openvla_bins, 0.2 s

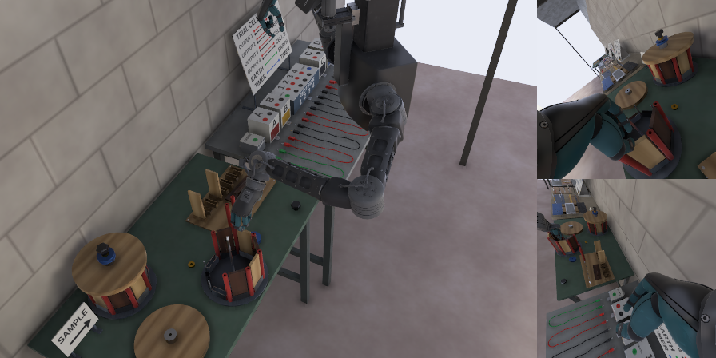R 31 -574 1887, 49 72 49, -85 51 11, 13, tips 15 27 125, 15 66 126, 6 43 74, -10 40 66. L -86 145 1614, 0 74 67, 54 -57 62, 11, tips 16 -37 122, 22 -63 124, 3 -62 123, -10 -40 66. Base. Camera 1434, -6 -70 -71

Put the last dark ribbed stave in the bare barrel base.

128 128 128 128 128 128 34 128 128 128 128 128 128 128 128 128 128 128 128 128 127 126 128 128 128 45 127 133 130 129 127 129 130 127 130 128 128 128 128 128 128
